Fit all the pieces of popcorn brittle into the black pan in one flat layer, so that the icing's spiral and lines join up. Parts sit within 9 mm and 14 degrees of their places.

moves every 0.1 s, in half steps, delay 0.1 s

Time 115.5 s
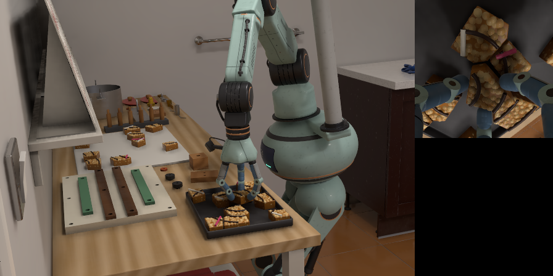C516 R514627566501600499592499539040t500473647i526514647m476514647e534509630

Rt500495500i504502500m496503500
hold
Ri501501500m497501500
hold
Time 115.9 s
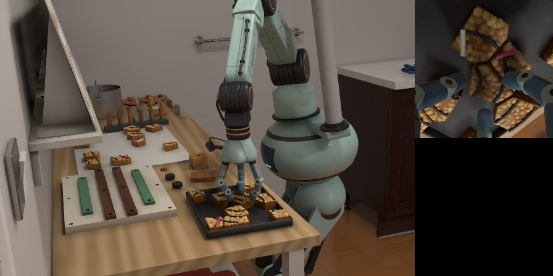C516 R514627566501600499592499539049t500468647i529516647m472517647e534509630

R500498500
R500490500
R498482502502502500500
R490478519502512500500
R480478539500524500500
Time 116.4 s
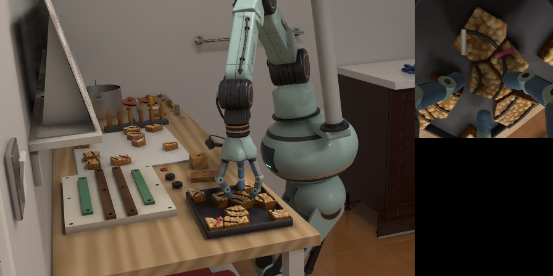C516 R514624566501600500593499537049t500468647i529516647m472516647e534507632

R471480560500536500500
R461484579500546500500
R451486596500558500500
R446488607502564500500
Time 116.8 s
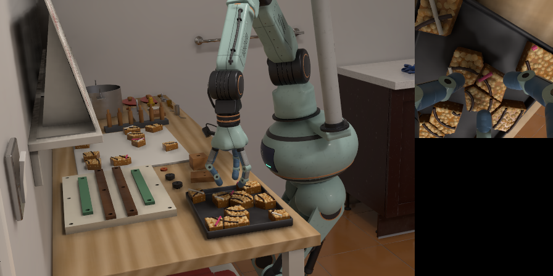C516 R506620581501600499600499507049t500468647i529516647m472516647e531499644

R446490611502566500500
R445492613502568500500
R445494613502568500500
R445494613504568500500
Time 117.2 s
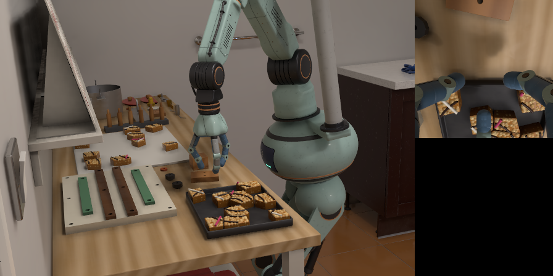C516 R494618606501600499590498457049t500468647i529516647m472516647e527492658

R444496611504566500500
R443496613502568502500
R443496613502568502500
R445498613502566500500
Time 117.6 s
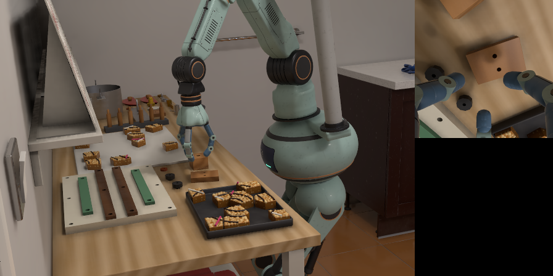C516 R482617631501600499557499418050t500468647i529516647m471516647e524489670

R445498613502566500500
R443500613502568500500
R442500611504568502500
R442500611504568502500
